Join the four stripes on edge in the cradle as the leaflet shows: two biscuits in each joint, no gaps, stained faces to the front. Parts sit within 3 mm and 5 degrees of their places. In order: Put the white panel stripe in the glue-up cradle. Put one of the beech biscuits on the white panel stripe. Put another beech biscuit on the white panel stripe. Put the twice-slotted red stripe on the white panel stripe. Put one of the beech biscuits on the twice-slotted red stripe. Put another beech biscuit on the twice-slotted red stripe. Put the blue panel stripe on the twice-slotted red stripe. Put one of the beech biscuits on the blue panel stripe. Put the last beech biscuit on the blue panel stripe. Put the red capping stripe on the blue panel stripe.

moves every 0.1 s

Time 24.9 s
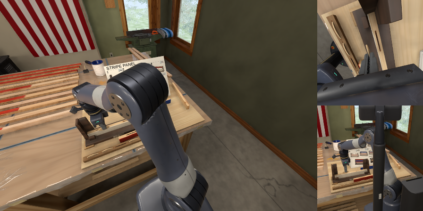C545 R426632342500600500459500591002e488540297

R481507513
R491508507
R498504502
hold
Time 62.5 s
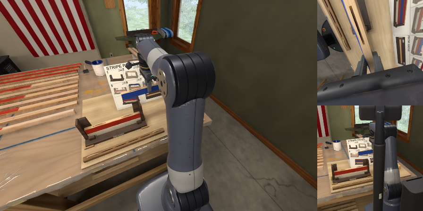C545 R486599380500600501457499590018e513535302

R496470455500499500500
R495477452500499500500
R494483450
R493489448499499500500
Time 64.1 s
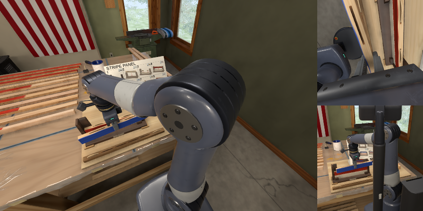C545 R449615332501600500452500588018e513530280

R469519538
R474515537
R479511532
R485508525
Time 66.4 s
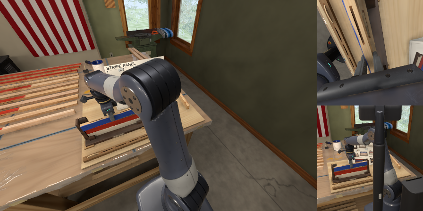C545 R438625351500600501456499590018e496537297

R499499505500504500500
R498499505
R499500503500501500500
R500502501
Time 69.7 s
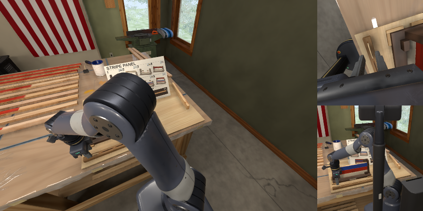C545 R417642312500600501459499591029e485539286

hold
R501506501500500500488
R501512502
R501514501
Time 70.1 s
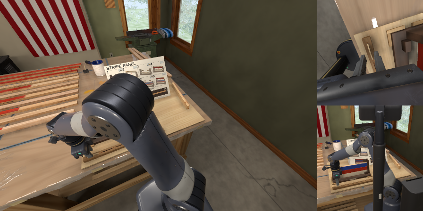C545 R417645312500600501459499591019e483539287

R501512500
R502511500
R502509500
R501505500
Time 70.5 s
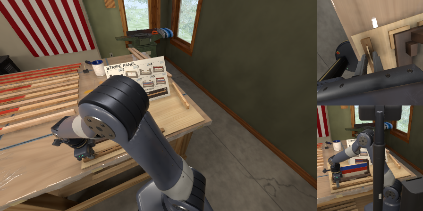C545 R417650312500600501459499591017e481541288

hold
hold
hold
R501499500500500500483
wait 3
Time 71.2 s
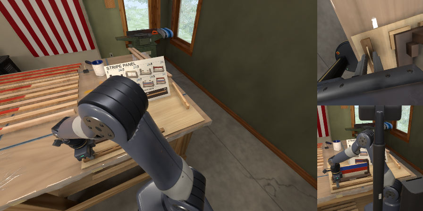C545 R417650312500600501459499591017e481541288

hold
hold
hold
hold
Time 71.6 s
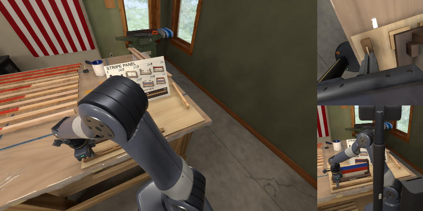C545 R417650312500600501459499591002e481541288

R502495500
R501487500
R501476505
R502467514
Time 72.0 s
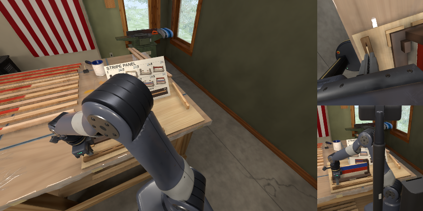C545 R417643314500600501459499591002e483540287

R503461524
R503459530
R504460535
R504462538500500500500
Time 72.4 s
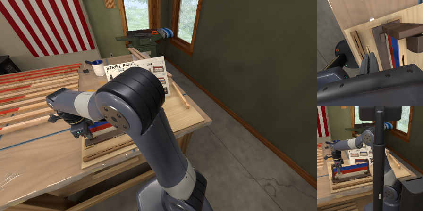C545 R418626327500600501459499591002e488538289

R504465540
R504469541
R504481536
R504497526
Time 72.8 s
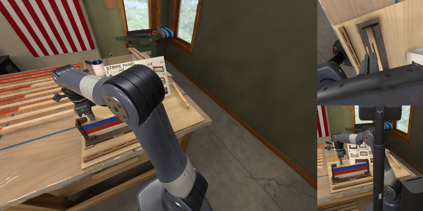C545 R420615343500600500459500591002e488539295

R502505515
R501504505
hold
hold
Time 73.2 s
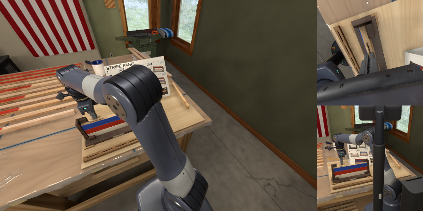C545 R420617346500600501459499591002e487540297

hold
R502502500
R502505500
R501506500
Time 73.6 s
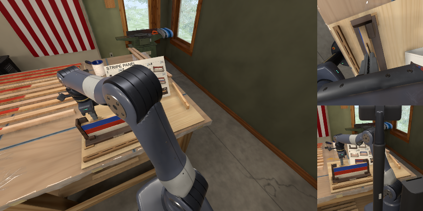C545 R420618346500600501459499591002e487540298

R501506500
R501506500
R501506500
R501506500
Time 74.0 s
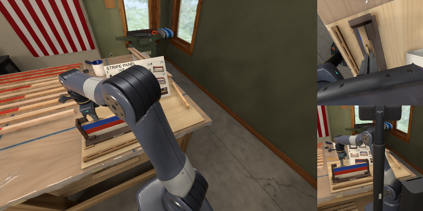C545 R420621346500600501459499591002e486541298

R502506500
hold
hold
R501501500500500500511
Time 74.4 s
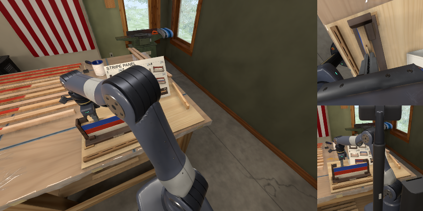C545 R420622346500600501459499591002e486541298

R501500500
R501499500
R502496499
R504488499
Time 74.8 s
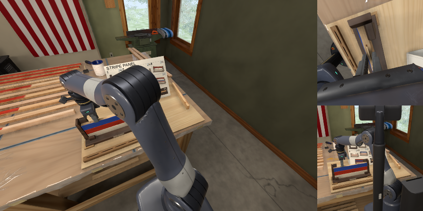C545 R420621346500600501459499591013e486541298

R509482500
R525485501
R541494501
R550501500
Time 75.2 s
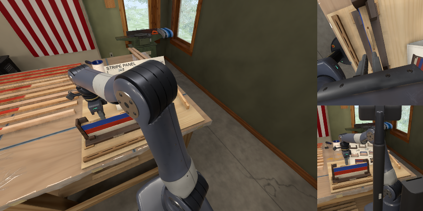C545 R433617346500600501459499591013e494537295

R551506500
R551509501
R551511501
R550513500
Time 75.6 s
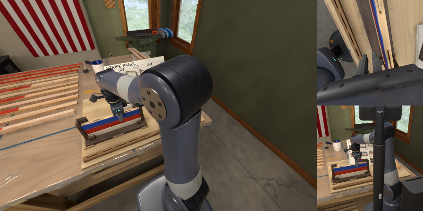C545 R454622347499600501459499591013e506532289

R550514500
R550515501
R549516501
R549517501
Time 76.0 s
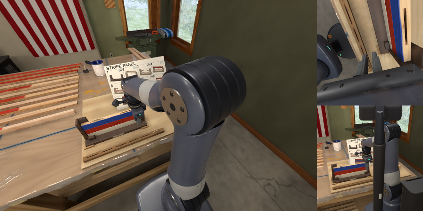C545 R476629347499600501459499591013e515530284

R548519501
R545521501
R541522501
R530520500
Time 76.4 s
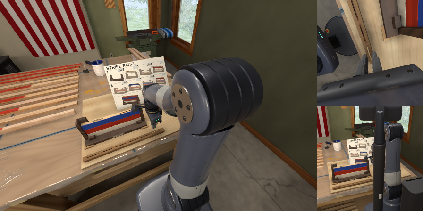C545 R494638347500600501459499591013e518530283

R518517500
R508510501
hold
hold
hold
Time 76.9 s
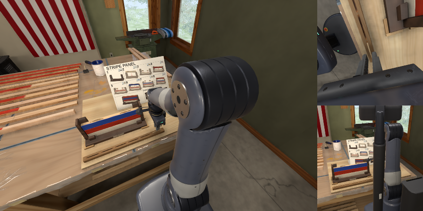C545 R497642347500600501459499591013e518530285

hold
hold
R500500500
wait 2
R500507500
R501513500
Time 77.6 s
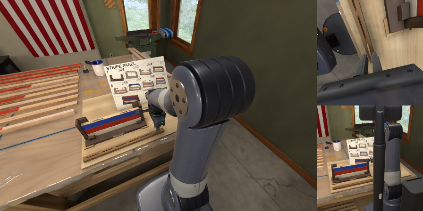C545 R497644348500600501459499591013e518530286

R501514500
R501513500
R500512500
R500509499
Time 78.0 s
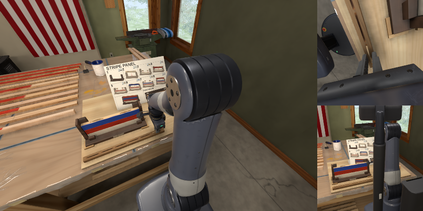C545 R497649348500600501459499591013e517531290

R501505499
hold
hold
hold
R500500500500500500486
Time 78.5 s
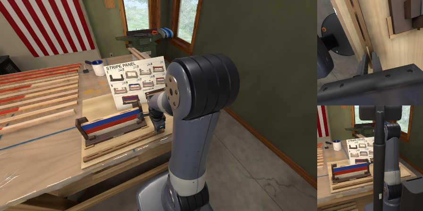C545 R497650347500600501459499591013e516531291

hold
hold
hold
R500495500
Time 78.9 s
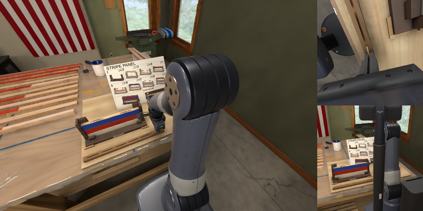C545 R497650347500600501459500591002e516531291

R500487500
R496478502
R487471504
R478467507
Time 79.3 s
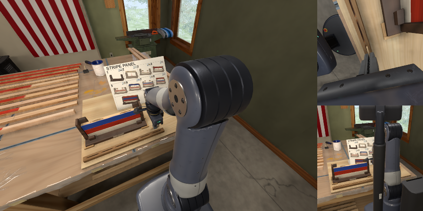C545 R493640349500600501459499591002e517530286

R470466510
R464466512
R462469512
R461471512
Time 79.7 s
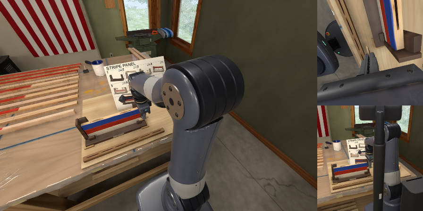C545 R478625354501600501459499591002e515530286

R460473513
R458476513
R458480513
R465488511
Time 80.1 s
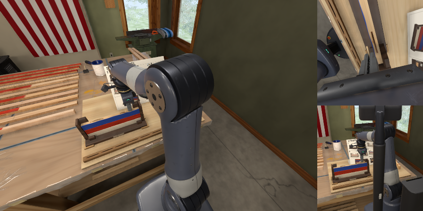C545 R459615359501600501459500591002e508533293

R475499508500500501500
R487505505
R495503502
hold
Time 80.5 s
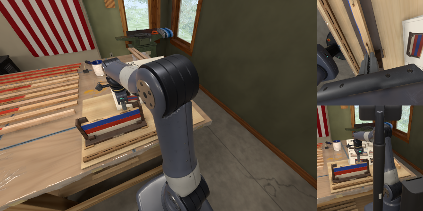C545 R454617361500600501459499591002e504535297

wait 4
R502499499
hold
hold
hold
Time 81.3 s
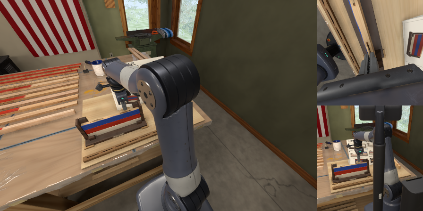C545 R454616361500600501459499591002e504534297

R501503500
R501506500
R501506500
R501506500
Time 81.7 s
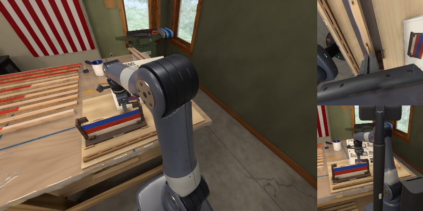C545 R454619361500600501459499591002e503535297

R501506500
R501506499
R501507499
R501506500
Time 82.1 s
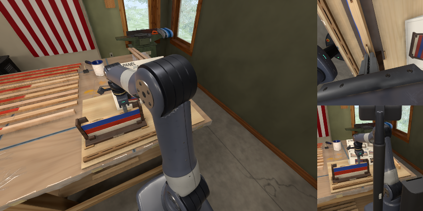C545 R454622361500600501459499591002e503535298

R501503500
hold
hold
R501501500499500500540
R501500500499500500540
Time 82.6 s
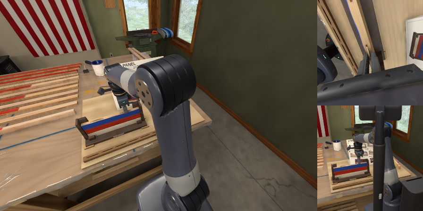C545 R454622361500600500459500591013e503535298

R500498500500500500535
R501495499
R502487500
R505479503500501501500
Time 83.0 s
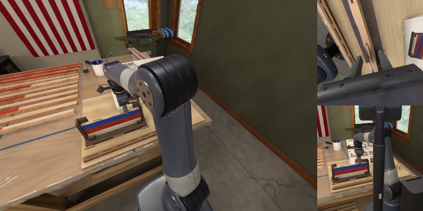C545 R455619361500600501460500591043e503535298

R516478513500505501500
R529480523500510500500
R538488530500515500500
R540496532500518500500
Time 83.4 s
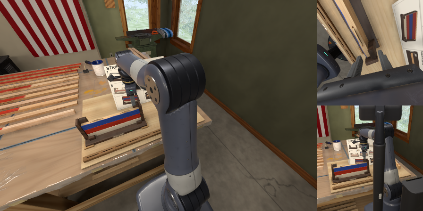C545 R465612370499600500473499596043e507535299

R541501533500521500500
R541504533500523499500
R541507533500524499500
R541508533500526500500
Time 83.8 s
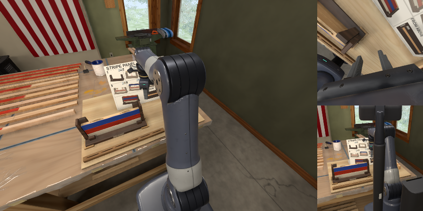C545 R485614386500600500511500599043e510537307

R541509533501527500500
R540509532501527499500
R540510531500527499500
R540512532500528500500
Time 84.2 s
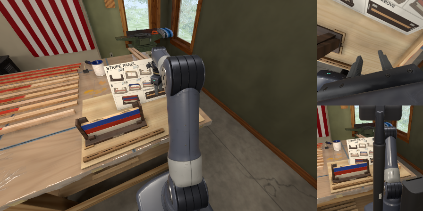C545 R502619400500600500550500586043e515542318

R539513532501527500500
R539513531501527500500
R539514531501525500500
R539515531500524499500
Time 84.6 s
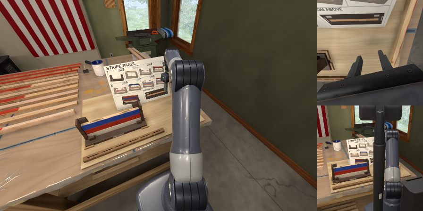C545 R519625415500600501580500560043e521550330

R539516531500522499500
R538517530501520500500
R536519528501518500500
R533520526501514500500
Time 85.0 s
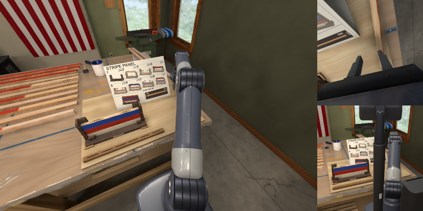C545 R535633428500600500594500534043e528563342

R524519519500508500500
R515516512500504500500
R507509505
R502502500501500499500
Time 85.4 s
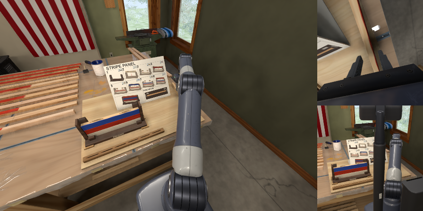C545 R541639432500600500596500529043e531573349

hold
hold
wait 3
R499498499
hold
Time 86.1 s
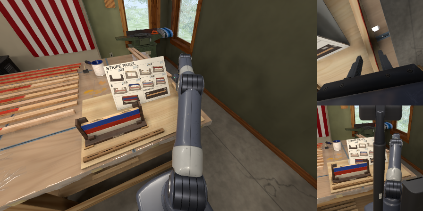C545 R541638432501600501596499529043e531572348

hold
hold
R500509498
R501519499
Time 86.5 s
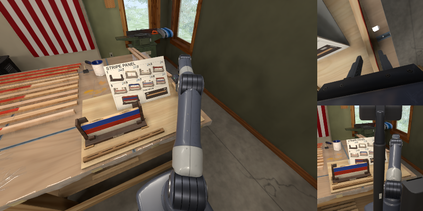C545 R541641432501600501596499529043e531572348

R501522499
R501520499
R500518499
R500515499
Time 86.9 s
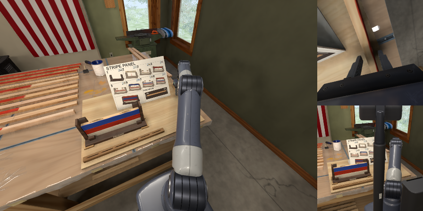C545 R541650432501600501596499529043e531574350

R500509499
hold
hold
hold
R500498499500500500460
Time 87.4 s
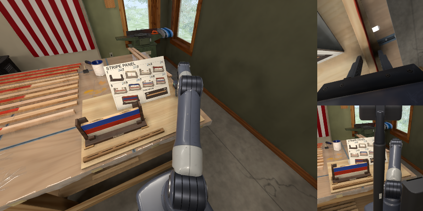C545 R541652432501600501596499529043e531575350

R500499499500500500460
R500499499500500500461
hold
hold
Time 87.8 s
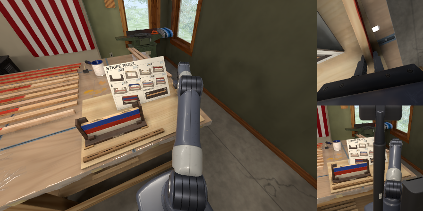C545 R541652433501600501596499529018e531575350

hold
R499494498
R496484497
R489473493500505500500
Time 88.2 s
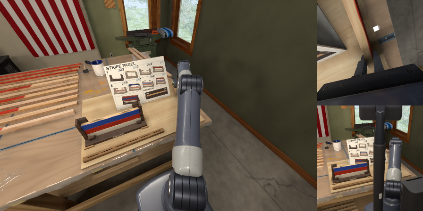C545 R540647432501600501596499528018e531574349

R480465487500512500500
R472462482500520500500
R467463477500528500500
R464467475500534500500
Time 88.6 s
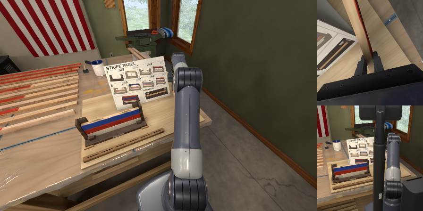C545 R527632424501600501600499493018e525562341

R464471474500537501500
R464474472500538501500
R463476471500539500500
R462478470500538500500
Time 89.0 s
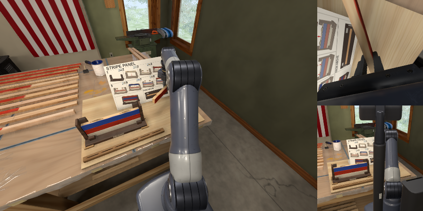C545 R511622412501600501580500440018e519550330

R461480469500537501500
R460481468500533501500
R459483467499528500500
R459484466499520500500
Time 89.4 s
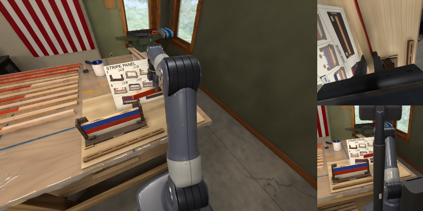C545 R493614398501600501545500411018e513542318

R460486466
R460487466500502501500
R459488466
R459489466
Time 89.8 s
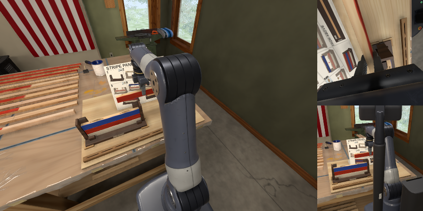C545 R475609384500600501541501409018e508538308

R459491466
R459493466
R459494466
R459495465
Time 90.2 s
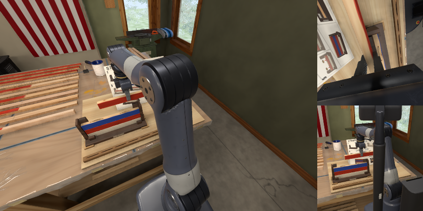C545 R459607371500600501541501409018e504536300

R460497465
R462500467
R468503472
R475506479
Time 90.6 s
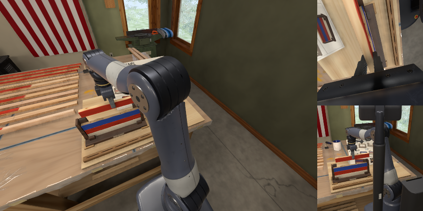C545 R441607356500600501541501409018e500535296

R484508485
R491507491
hold
hold
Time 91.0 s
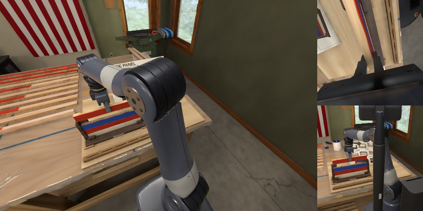C545 R437610353500600501541501409018e498536296

hold
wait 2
R502499500
hold
hold
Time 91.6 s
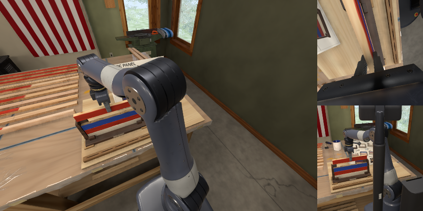C545 R438610353500600501541501409018e498536296

hold
R501504501
R501508502
R501509502
